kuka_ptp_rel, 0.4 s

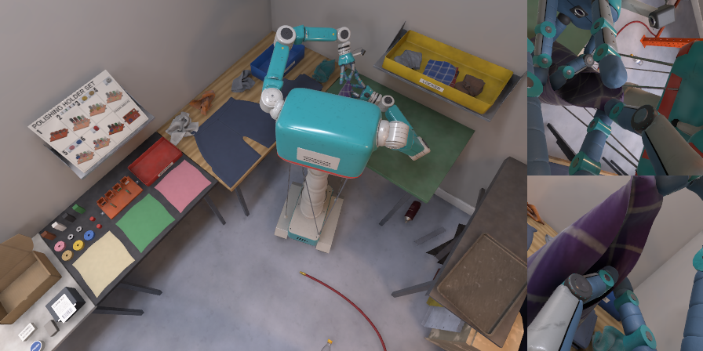R joints 22 35 -36 108 129 -31 8, 413 -35 1127, 19 97 14, 98 -20 0, 0, tips 0 -6 125, 89 0 115, 0 6 128, -93 0 112. L joints 104 33 -92 79 -27 72 -54, 386 -28 1203, -50 -44 -75, -12 -82 56, 0, tips 0 -2 122, 83 0 119, 0 -8 128, -85 0 117. Torso joints 578. Base. Camera -792 -85 2350, 40 22 -89, 35 -93 -8

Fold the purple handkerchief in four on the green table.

; hold
